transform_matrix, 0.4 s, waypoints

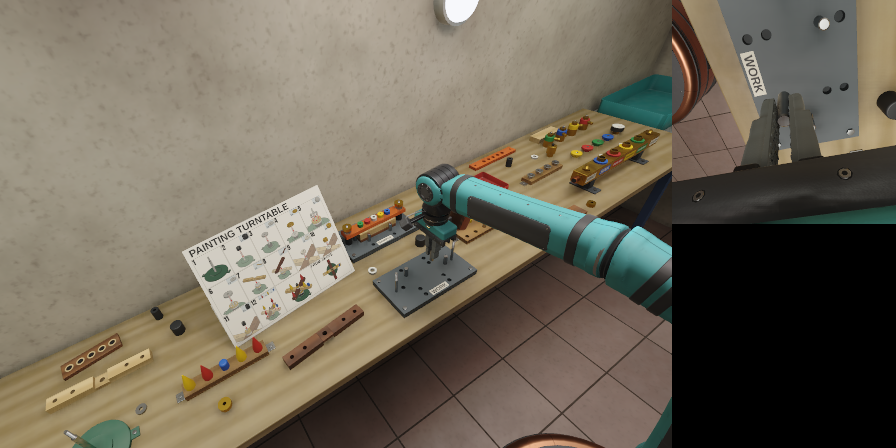R 419 511 133, 0 0 -100, 63 78 0, 11. Base. Camera -304 449 840, 70 33 -64, 35 -93 -11
matrix: -0.780 0.626 0.002 0.419 0.626 0.780 -0.003 0.511 -0.004 -0.001 -1.000 0.133; gripper: 0.011
base: 0.000 0.000 0.000

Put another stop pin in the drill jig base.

matrix: -0.780 0.626 -0.003 0.375 0.626 0.780 0.001 0.531 0.003 -0.001 -1.000 0.072; gripper: 0.000
